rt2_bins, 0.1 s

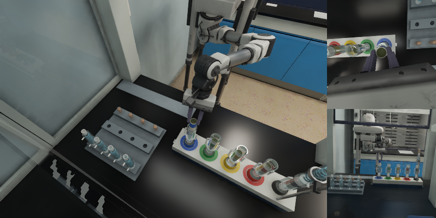R 830 176 295, 34 5 -94, 16 -99 0, 27. Base. Camera 1169 265 862, -47 -32 -82, -51 86 -4

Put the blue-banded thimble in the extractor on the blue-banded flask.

0 128 128 123 128 128 128 195 128 128 128
